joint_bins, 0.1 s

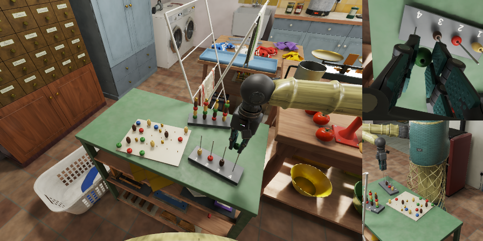R joints 106 59 78 132 97 86 -75, 543 -207 188, 1 1 -100, 55 84 1, 20. Torso joints 626. Base. Head 0 43. Camera 133 -1 681, 74 0 -68, 0 -100 0

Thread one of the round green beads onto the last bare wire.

128 131 127 129 128 128 126 39 128 128 128 128 128 128
